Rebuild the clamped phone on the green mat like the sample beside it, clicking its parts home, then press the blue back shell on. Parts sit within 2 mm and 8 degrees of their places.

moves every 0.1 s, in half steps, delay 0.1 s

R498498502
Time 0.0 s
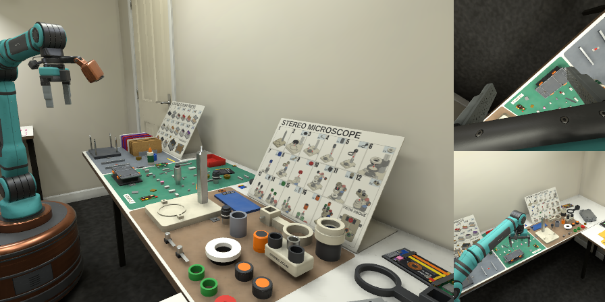C515 R351529510500600500497500600110

E496510
E487534
E474568
E461601
E452624
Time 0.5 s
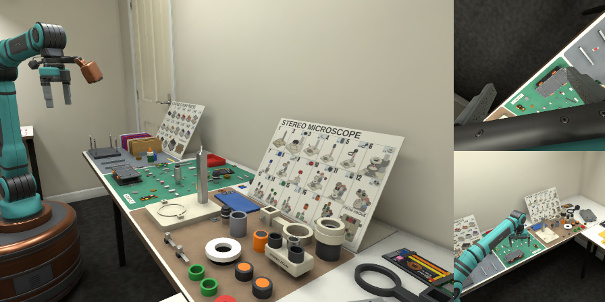C515 R351529510500600500497500600110

E450630
E454619
E465591
E479555
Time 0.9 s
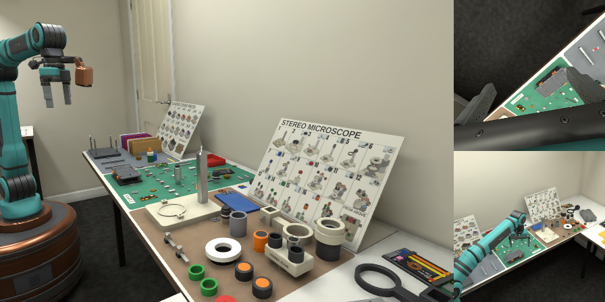C515 R351529510500600500497500600110

hold
hold
hold
hold
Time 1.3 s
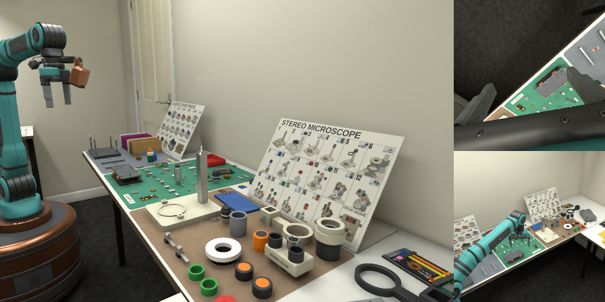C515 R351529510500600500497500600110

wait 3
B500497503
B499492507
B499486511
B498480515
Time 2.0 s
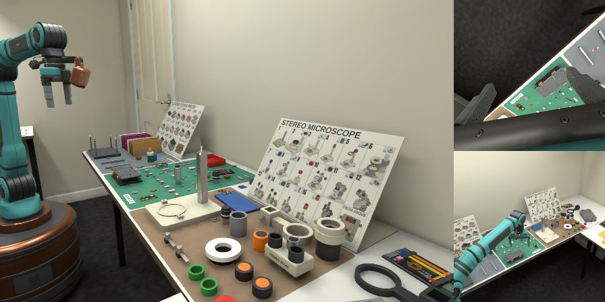C515 R352529511500600500496500600110

B498475519
B498470524
B498466527
B498461531
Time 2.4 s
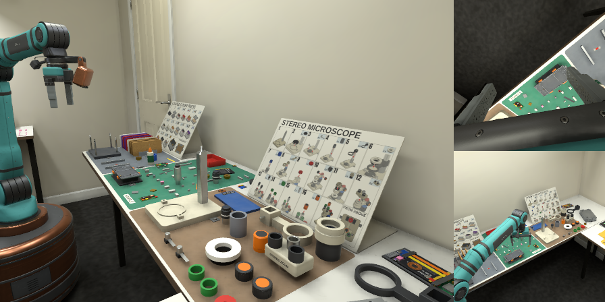C515 R356529508500600500491500600110

B498456535
B498451539
B497447542
B497444545
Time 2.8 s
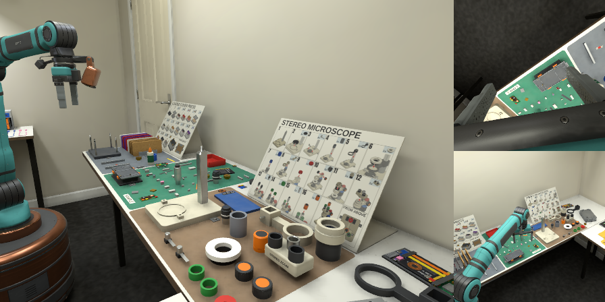C515 R364529505500600500481500598110

B497440548
B498436551
B497433554
B497431556
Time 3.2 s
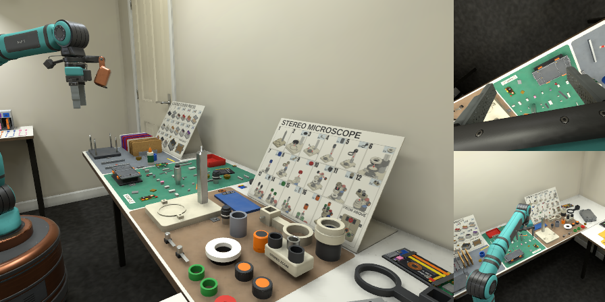C515 R376529501500600500468500595110

B497428557
B498426559
B498424560
B498423562
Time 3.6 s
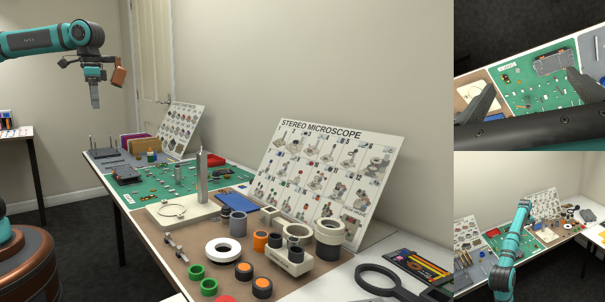C515 R390529500500600500453500588110

B497422562
B497421563
B498421563
B498421563
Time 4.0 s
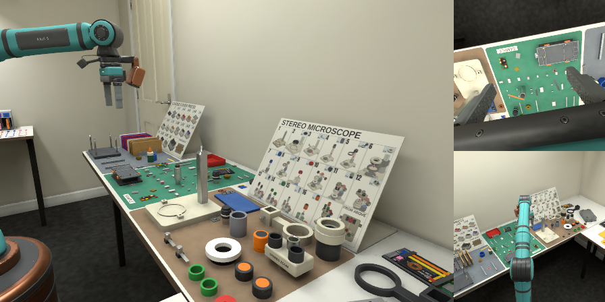C515 R406529500500600500438500579110

B498422563
B497423562
B498424561
B498425560
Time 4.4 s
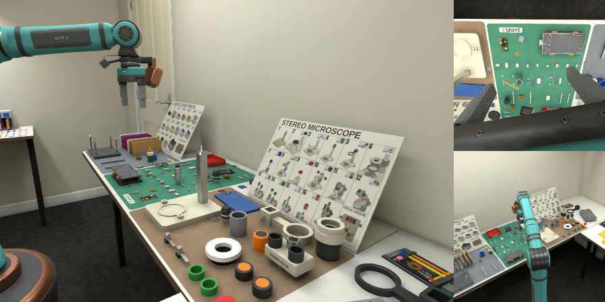C515 R422529504500600500425500566110

B498427558
B497430556
B497432554
B497435552
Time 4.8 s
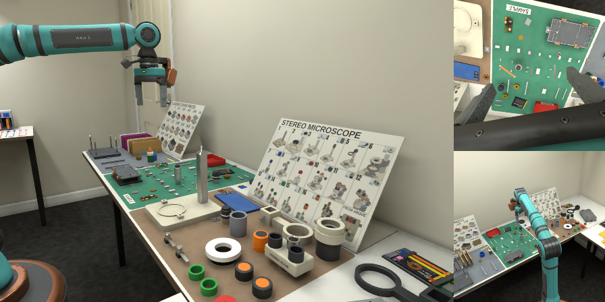C515 R436529510500600500415500553110

B497439549
B497443546
B498446543
B498450540
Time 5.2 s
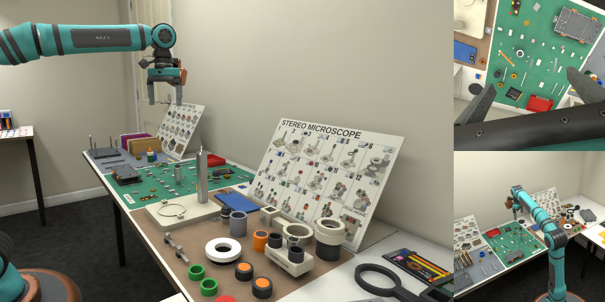C515 R446529517500600500408500540110

B498454536
B497459533
B497464529
B498469525
